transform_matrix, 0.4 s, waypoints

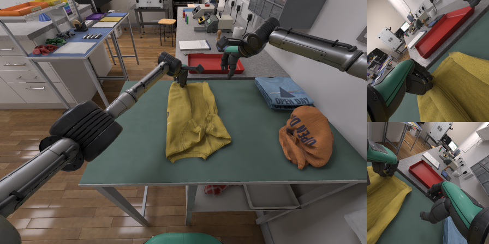R 691 -179 1015, 14 2 -99, 98 15 14, 45, tips 14 17 125, 21 77 125, 4 77 125, -13 77 121, -27 80 109. L 745 1 922, 20 -4 -98, -95 22 -20, 4, tips 14 -38 124, 21 -56 126, 4 -56 125, -12 -57 122, -28 -59 110. Base. Head 0 42. Camera 125 0 1324, 68 0 -74, 0 -100 0
right matrix: -0.150 0.979 0.140 0.691 0.989 0.149 0.016 -0.179 -0.005 0.140 -0.990 1.015; gripper: 0.045; thumb: 0.014 0.017 0.125; index: 0.021 0.077 0.125; middle: 0.004 0.077 0.125; ring: -0.013 0.077 0.121; little: -0.027 0.080 0.109
left matrix: -0.226 -0.954 0.198 0.745 -0.974 0.223 -0.038 0.001 -0.008 -0.202 -0.979 0.922; gripper: 0.004; thumb: 0.014 -0.038 0.124; index: 0.021 -0.056 0.126; middle: 0.004 -0.056 0.125; ring: -0.012 -0.057 0.122; little: -0.028 -0.059 0.110
base: 0.000 0.000 0.000
head: -0.001 0.732

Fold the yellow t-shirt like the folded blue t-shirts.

right matrix: -0.150 0.979 0.138 0.691 0.989 0.149 0.017 -0.180 -0.004 0.139 -0.990 1.014; thumb: 0.015 0.017 0.125; index: 0.021 0.076 0.125
left matrix: -0.226 -0.954 0.198 0.741 -0.974 0.223 -0.038 -0.006 -0.008 -0.201 -0.979 0.951; thumb: 0.015 -0.037 0.125; middle: 0.004 -0.057 0.125
head: -0.001 0.734
